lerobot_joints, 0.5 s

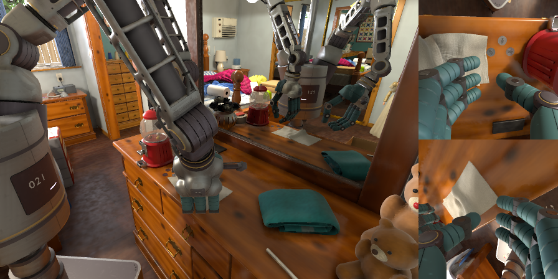R joints -17 57 -23 99 54 40 44, 679 35 107, -2 53 -85, 7 -85 -53, 30, tips 0 -30 232, 37 28 235, 0 28 234, -37 28 235. L joints 16 43 10 113 -55 41 -4, 570 286 99, -10 10 -99, -71 69 14, 30, tips 0 31 232, 37 -28 235, 0 -27 235, -37 -28 234. Torso joints 226. Camera 748 -547 562, -7 90 -42, 100 7 -1
{"right_j1.pos": -17.0, "right_j2.pos": 57.2, "right_j3.pos": -22.8, "right_j4.pos": 98.9, "right_j5.pos": 53.7, "right_j6.pos": 39.6, "right_j7.pos": 43.6, "right_grip.pos": 15, "right_thumb_x.pos": 0.0, "right_thumb_y.pos": -30.3, "right_thumb_z.pos": 231.8, "right_index_x.pos": 36.8, "right_index_y.pos": 28.3, "right_index_z.pos": 234.5, "right_middle_x.pos": 0.0, "right_middle_y.pos": 27.9, "right_middle_z.pos": 234.4, "right_ring_x.pos": -36.8, "right_ring_y.pos": 27.8, "right_ring_z.pos": 234.8, "left_j1.pos": 15.8, "left_j2.pos": 42.6, "left_j3.pos": 9.7, "left_j4.pos": 113.3, "left_j5.pos": -55.0, "left_j6.pos": 41.4, "left_j7.pos": -4.2, "left_grip.pos": 15, "left_thumb_x.pos": 0.0, "left_thumb_y.pos": 30.7, "left_thumb_z.pos": 231.5, "left_index_x.pos": 36.8, "left_index_y.pos": -27.7, "left_index_z.pos": 234.7, "left_middle_x.pos": 0.0, "left_middle_y.pos": -27.3, "left_middle_z.pos": 234.8, "left_ring_x.pos": -36.8, "left_ring_y.pos": -27.7, "left_ring_z.pos": 234.4, "t1.pos": 226.1}

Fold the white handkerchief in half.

{"right_j1.pos": -26.3, "right_j2.pos": 69.3, "right_j3.pos": -26.3, "right_j4.pos": 79.6, "right_j5.pos": 36.5, "right_j6.pos": 51.4, "right_j7.pos": 45.2, "right_grip.pos": 15, "right_thumb_x.pos": 0.0, "right_thumb_y.pos": -29.7, "right_thumb_z.pos": 232.1, "right_index_x.pos": 36.9, "right_index_y.pos": 28.5, "right_index_z.pos": 234.3, "right_middle_x.pos": 0.0, "right_middle_y.pos": 27.7, "right_middle_z.pos": 234.4, "right_ring_x.pos": -36.9, "right_ring_y.pos": 27.1, "right_ring_z.pos": 234.4, "left_j1.pos": 15.7, "left_j2.pos": 42.5, "left_j3.pos": 9.5, "left_j4.pos": 113.1, "left_j5.pos": -54.4, "left_j6.pos": 43.5, "left_j7.pos": -5.0, "left_grip.pos": 15, "left_thumb_x.pos": 0.0, "left_thumb_y.pos": 30.2, "left_thumb_z.pos": 231.5, "left_index_x.pos": 36.9, "left_index_y.pos": -27.9, "left_index_z.pos": 234.7, "left_middle_x.pos": 0.0, "left_middle_y.pos": -27.5, "left_middle_z.pos": 234.8, "left_ring_x.pos": -36.9, "left_ring_y.pos": -27.9, "left_ring_z.pos": 234.4, "t1.pos": 226.2}
